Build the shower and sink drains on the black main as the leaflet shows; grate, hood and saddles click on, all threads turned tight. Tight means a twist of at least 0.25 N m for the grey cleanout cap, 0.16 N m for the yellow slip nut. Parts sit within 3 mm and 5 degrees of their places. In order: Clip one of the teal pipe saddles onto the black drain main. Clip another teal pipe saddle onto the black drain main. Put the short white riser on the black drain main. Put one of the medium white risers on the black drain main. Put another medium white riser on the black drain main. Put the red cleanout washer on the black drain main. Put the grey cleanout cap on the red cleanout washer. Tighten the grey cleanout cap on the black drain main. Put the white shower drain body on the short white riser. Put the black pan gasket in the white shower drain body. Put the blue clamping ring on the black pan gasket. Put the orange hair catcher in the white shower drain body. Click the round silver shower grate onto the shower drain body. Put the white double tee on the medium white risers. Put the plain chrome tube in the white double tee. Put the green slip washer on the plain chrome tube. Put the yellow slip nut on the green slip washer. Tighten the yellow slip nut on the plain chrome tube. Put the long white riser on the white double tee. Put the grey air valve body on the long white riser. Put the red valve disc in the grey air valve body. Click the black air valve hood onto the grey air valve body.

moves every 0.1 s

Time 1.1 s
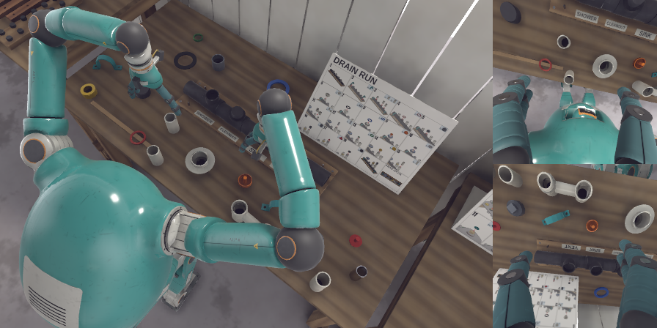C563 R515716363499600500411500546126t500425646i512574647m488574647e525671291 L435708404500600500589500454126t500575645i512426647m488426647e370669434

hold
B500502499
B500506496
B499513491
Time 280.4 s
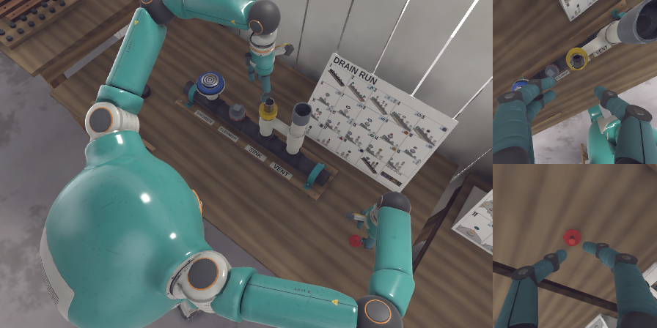C563 R587758322500600500513500599037t500479645i512519646m488547647e558675258 L509695408500600502527502404058t500538645i512463646m488463647e442655441

L451522528e445511521
L451521527
L450522527
L451522527
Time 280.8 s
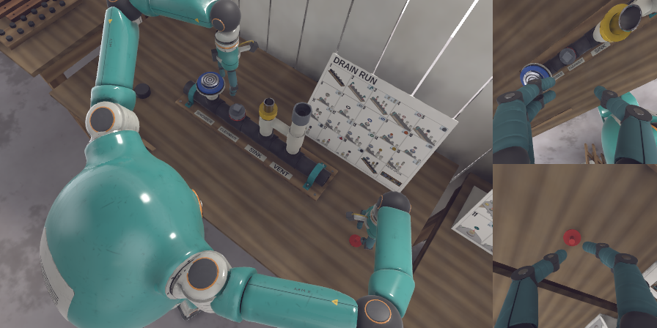C563 R587758322500600500513500599037t500479645i512519646m488547647e558675258 L487705419500600501527501404058t500538645i512463646m488463647e417661449

L451521527
L451521527500500500500
L451521527
L450521527
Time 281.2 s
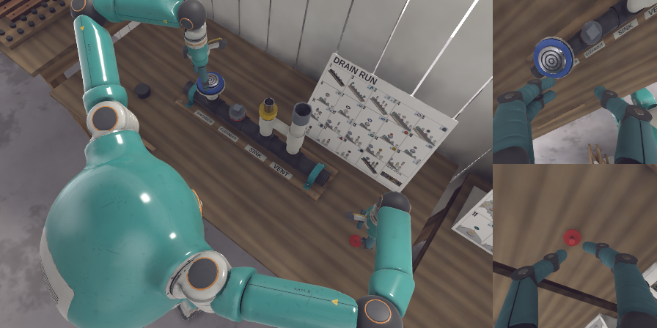C563 R587758322500600500513500599037t500479645i512519646m488547647e558675258 L463715433500600501527501404058t500538645i512463646m488463647e391668447

L450521527
L451521527499500500500e448512475
L451521527
L451521527
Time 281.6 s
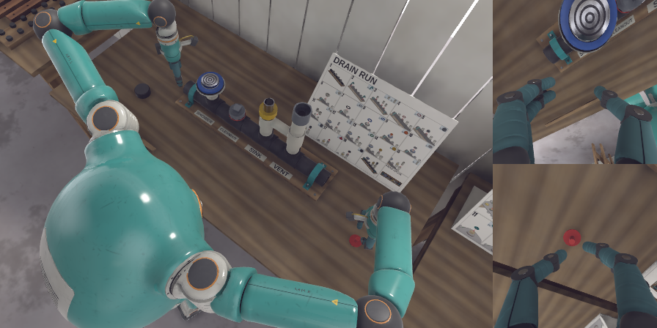C563 R587758322500600500513500599037t500479645i512519646m488547647e558675258 L441724444501600500527500404058t500538645i512463646m488463647e367673436

L450521527
L451521527e468509470
L454520525
L463516520
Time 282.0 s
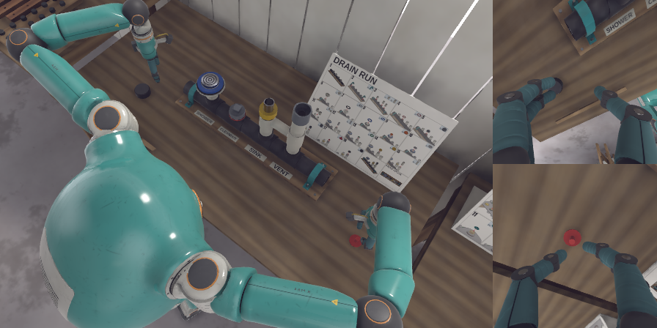C563 R587758322500600500513500599037t500479645i512519646m488547647e558675258 L420734456500600500527499404058t500538645i512463646m488463647e353676424

L473511514
L486506507
hold
hold
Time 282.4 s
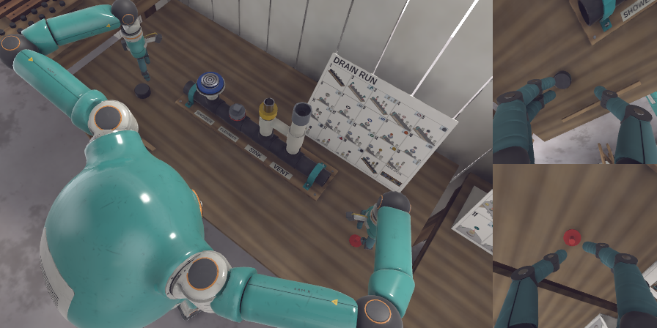C563 R587758322500600500513500599037t500479645i512519646m488547647e558675258 L413737460500600500527500404058t500538645i512463646m488463647e350676419

hold
hold
R501511498
R501522496
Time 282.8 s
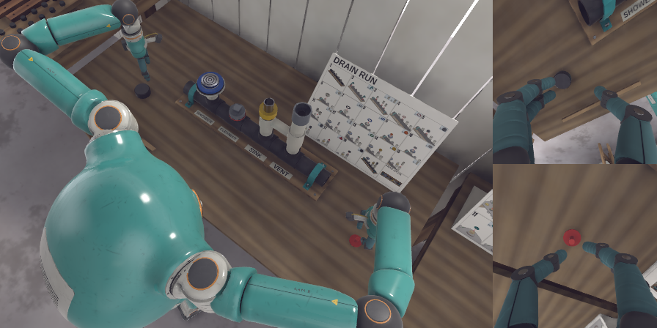C563 R587760322500600500513500599037t500479645i512519646m488547647e558675258 L413737460500600500527500404058t500538645i512463646m488463647e350676420

R501526496
R500523498
R500514499
hold
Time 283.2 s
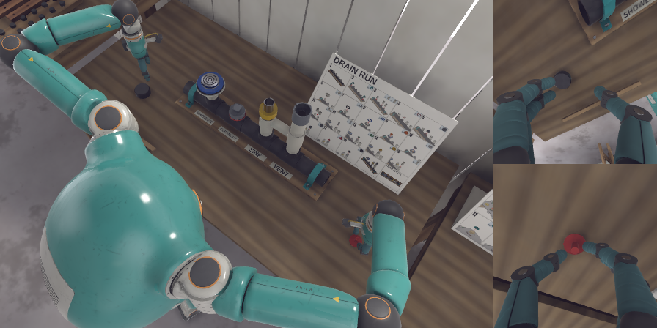C563 R587769321500600500513500599037t500479645i512519646m488547647e559679259 L413737459500600500527500404058t500538645i512463646m488463647e350676420

hold
R500500500
Rt500502501i500498501
hold
Rt500502501
Rt500504500i500498500
Rt500504500i500498501
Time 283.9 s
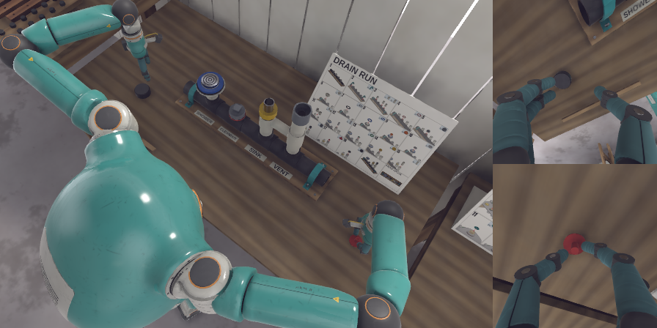C563 R587769321500600500513500599034t500481646i512518647m488547647e559679259 L413737459500600500527500404058t500538645i512463646m488463647e350676420

Rt500505500i500498501
Rt500504499i500498500
Ri500496499
hold
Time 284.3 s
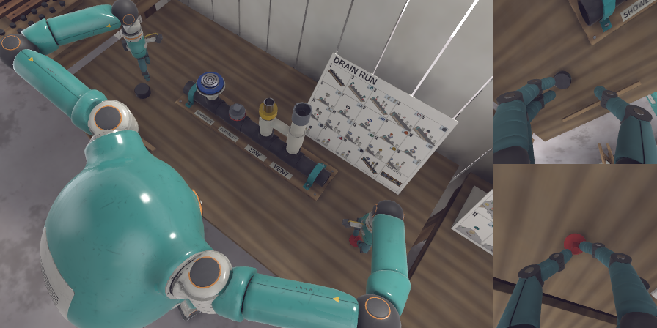C563 R587769321500600500513500599027t500487645i512514648m488547647e559679259 L413737459500600500527500404058t500538645i512463646m488463647e350676420

Ri500497500
Ri500497500
Ri500497499
Ri500496499
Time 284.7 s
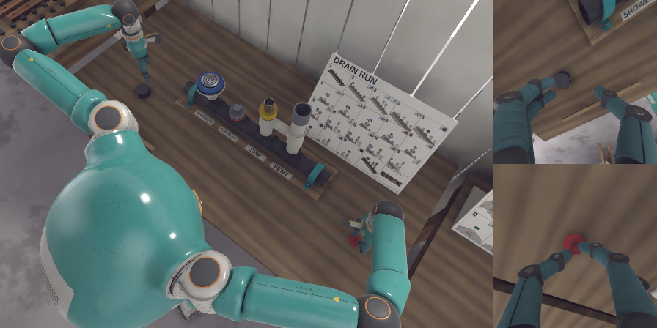C563 R587769321500600500513500599026t500487645i512512647m488547647e559679259 L413737459500600500527500404058t500538645i512463646m488463647e350676420

R500498500t500500501i500496499
R500489500t500501501
R499477501500501500500i500496499
R495464508500502500500t500503499i500496499e496484498
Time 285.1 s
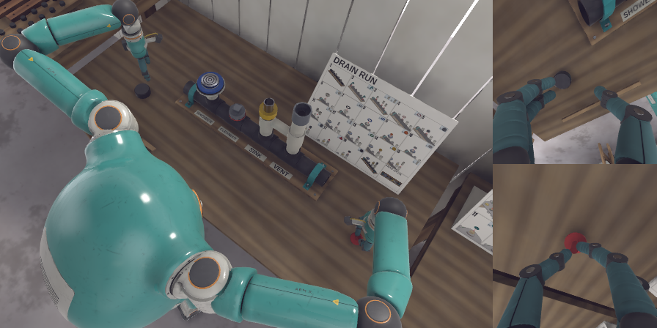C563 R587764321500600500514500599025t500487647i512510647m488547647e558678257 L413737459500600500527500404058t500538645i512463646m488463647e350676420

R491454516500503500500t500504498e496480503
R485454525500503501500i500495499e498482511 L500500501
R481458531500504501500e500484519
R479459535500504500500e500484523
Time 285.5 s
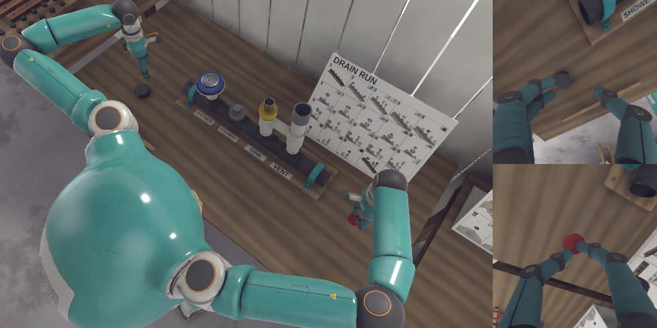C563 R580743333500600500519500598024t500488646i512510648m488547647e557670262 L413736460500600500527500404058t500538645i512463646m488463647e350676420

R479459535500503500500e499483525
R479459535500503501500
R479459535500504501500
R478459535500504500500
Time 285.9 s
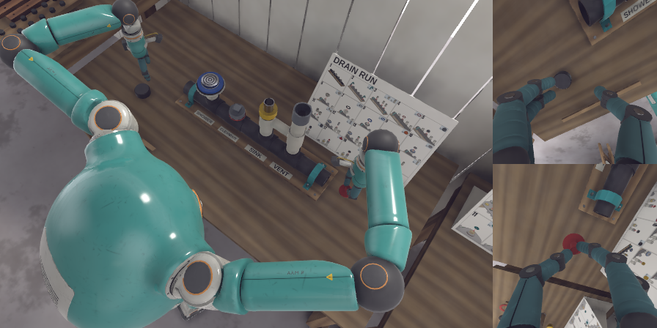C563 R572727346500600500524500597024t500488646i512510648m488547647e556663273 L413737460500600500527500404058t500538645i512463646m488463647e350676420

R479459535500504500500
R479459535500503500500e490480533
R479460535500503501500e487479535
R479460535500504501500
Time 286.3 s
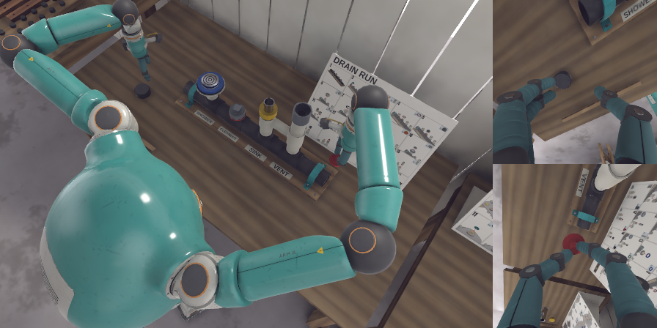C563 R562707363500600500530500595024t500488646i512510648m488547647e552654287 L413737460500600500527500404058t500538645i512463646m488463647e350676420

R479460535500504500500
R479460535500503500500
R479459535500503500500
R479463535500503500500
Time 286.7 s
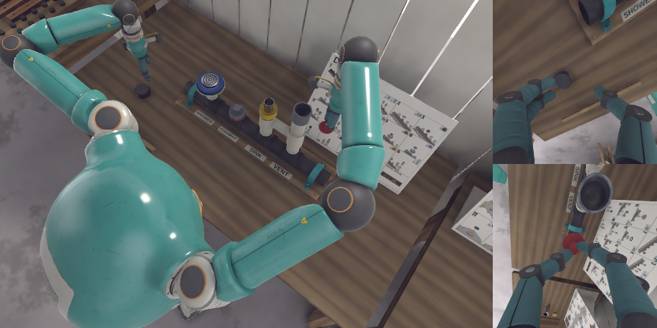C563 R553689379500600500535500594024t500488646i512510648m488547647e544648304 L413737460500600500527500404058t500538645i512463646m488463647e350676420

R479469535500503500500e470489540
R485489526500503500500
R491506516
R498510506501501500500
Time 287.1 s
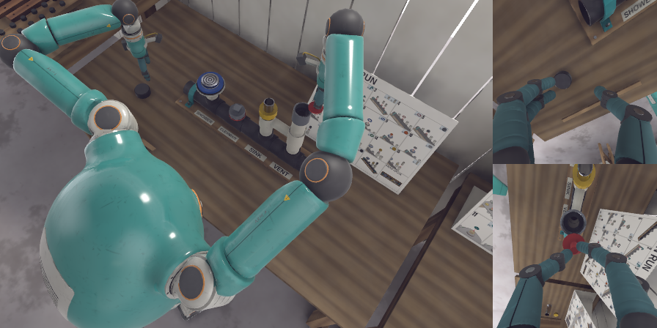C563 R547686389500600499538501593024t500488646i512510648m488547647e536646317 L413737460500600500527500404058t500538645i512463646m488463647e350676420

R500504501
hold
hold
R491502503501500500500
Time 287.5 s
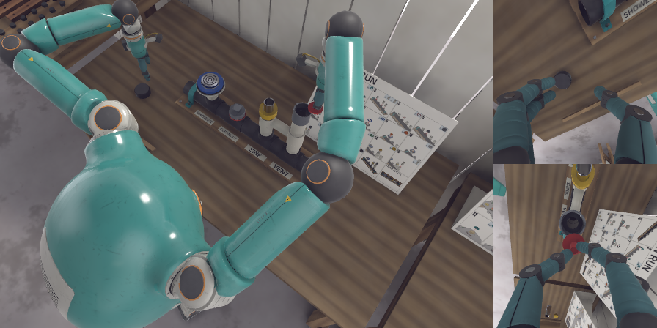C563 R547687389500600500538500592024t500488646i512510648m488547647e536646317 L413737460500600500527500404058t500538645i512463646m488463647e350676420

R483504506503500500500
R482505506
R487507504502500501500
R492509502
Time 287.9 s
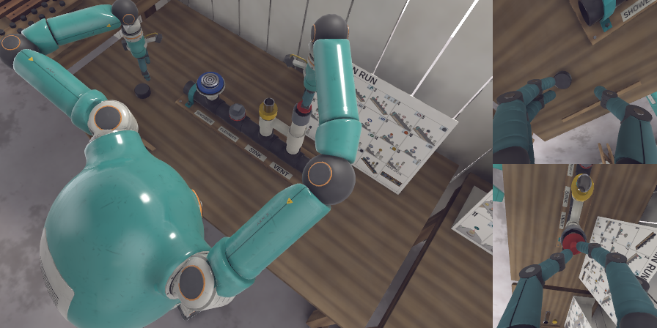C563 R540689391499600504538497592024t500488646i512510648m488547647e537646316 L413737460500600500527500404058t500538645i512463646m488463647e350676420

R497510501 L500500500
R500510500
R500510500
R500511500
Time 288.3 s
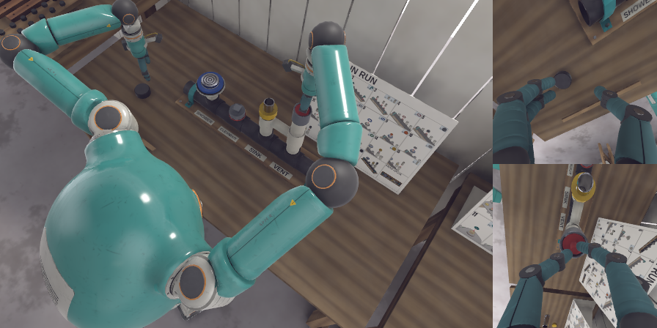C563 R540694391499600504538497592024t500488646i512510648m488547647e538648315 L413737460500600500527500404058t500538645i512463646m488463647e350676420

R500511500
R500507500
hold
hold
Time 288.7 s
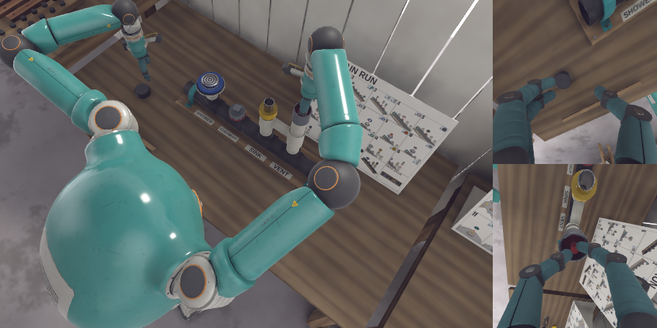C563 R540696391499600504538497592024t500488646i512510648m488547647e540649315 L413737460500600500527500404058t500538645i512463646m488463647e350676420

R500500500t500497499i500502500
Ri500503500
hold
Rt500496500
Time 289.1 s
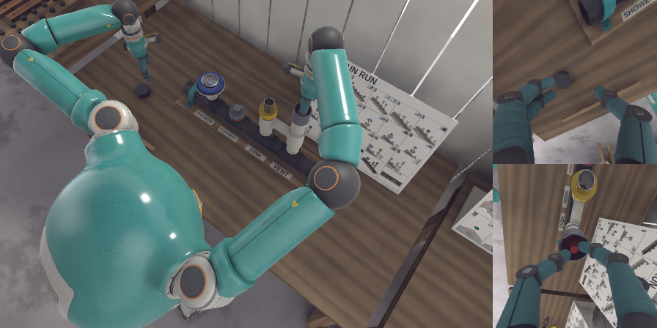C563 R540696391499600504538497592028t500485645i512513648m488547647e540649315 L413737460500600500527500404058t500538645i512463646m488463647e350676420

Rt500497501
Ri500502500
hold
hold
Ri500501499
Ri500500499
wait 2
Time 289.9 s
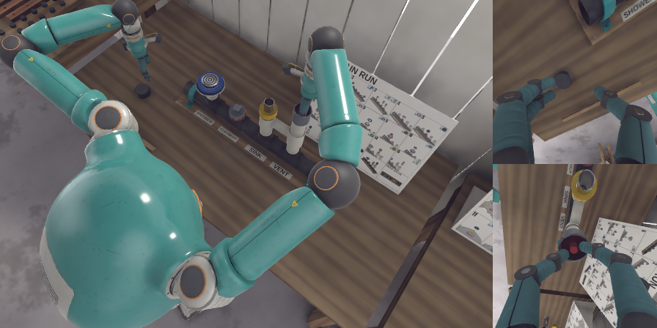C563 R540696391499600504538497592032t500483646i512515647m488547647e540649315 L413737460500600500527500404058t500538645i512463646m488463647e350676420

R500493500e495494501
R500485500
R500481500
R500483500
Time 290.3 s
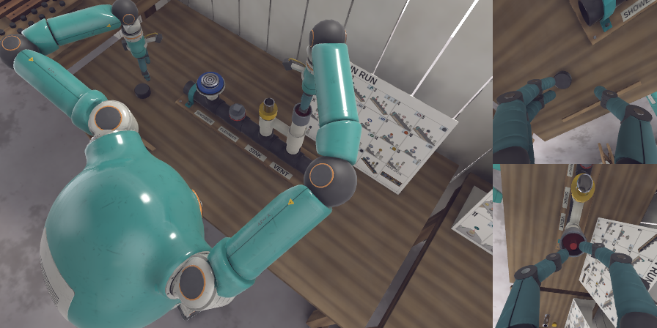C563 R540691391499600504538497592032t500482646i512514647m488547647e537647315 L413737460500600500527500404058t500538645i512463646m488463647e350677420

R500490500
hold
R500500500
hold
R500498499 L499501500t500504501i500496501m500496500
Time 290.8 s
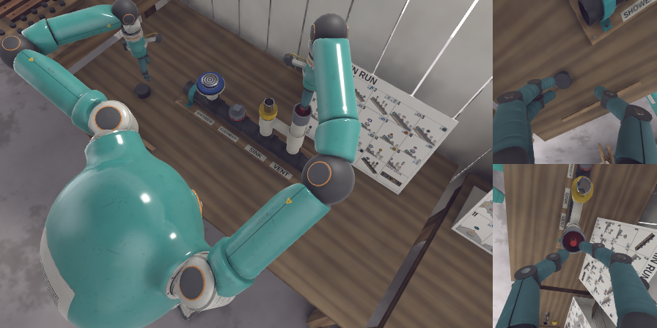C563 R540688391499600504538497592032t500482646i512514647m488547647e536646316 L413737460500600500527500404059t500538645i512463646m488462647e350677420

R500490496 L496508502t500508501i500492501m500492500
R499482490 L492516504t500507500
R497487473499500499500 L486526507i500495500e497502496
R495496455 L482535510e496505496
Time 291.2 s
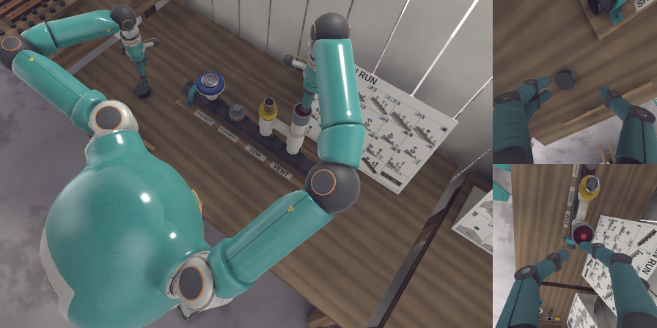C563 R539683383500600503538497592032t500482646i512515647m488547647e537643311 L408745462500600500527500404073t500546646i512455647m488455647e349677419

R494505445 L480538511e497505497
R494509442499500500500 L480537510e500498499
R493511444 L484529508e504489502
R493511444 L489521506e505488503
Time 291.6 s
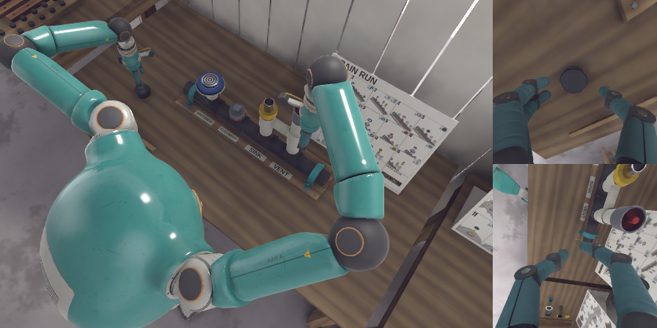C563 R536687361500600503538497592032t500482646i512515647m488547647e545642286 L401759466500600500527500404074t500546646i512455647m488455647e349676418

R494511443498500501500 L495511503e503494502
R494511443e508515451
R494511444498500500500
R495511447
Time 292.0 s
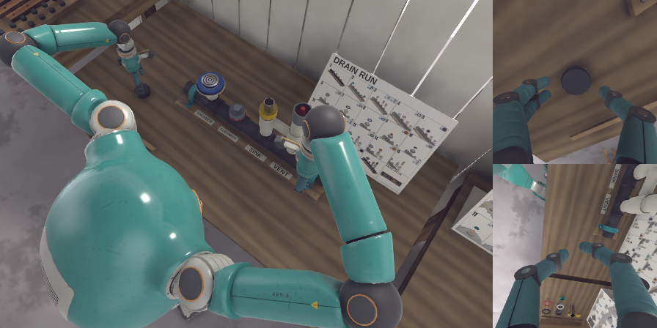C563 R533692334500600501538499592032t500482646i512515647m488547647e547647263 L400761466500600500527500404074t500546646i512455647m488455647e350674419

R495509458
R496506471499500500500
R498503485 L500500500
hold
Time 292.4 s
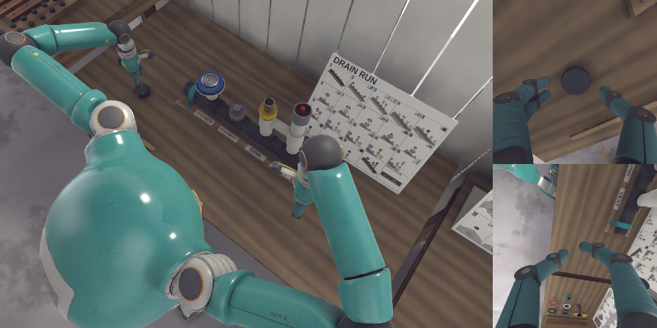C563 R532694323500600501538499592032t500482646i512515647m488547647e546652250 L400761466500600500527500404074t500546646i512455647m488455647e350674419

hold
hold
hold
L500510498
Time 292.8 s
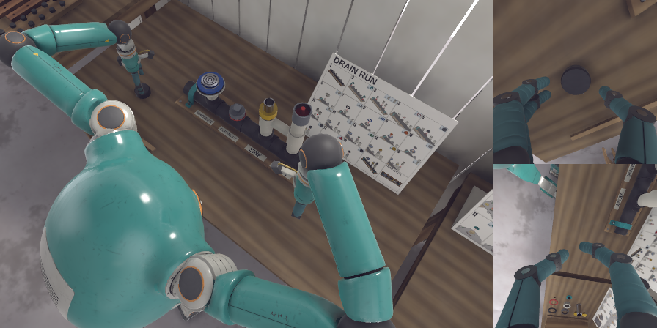C563 R532694323500600500538500592032t500482646i512515647m488547647e546652251 L400761466500600500527500404074t500546646i512455647m488455647e350674419

L500521497t500492500i500505500m500506500
L500525498t500498500i500502500m500502500e510495511
L500522499t500489499i500509499m500508499e510494511
L500513500t500503500i500499500m500499500
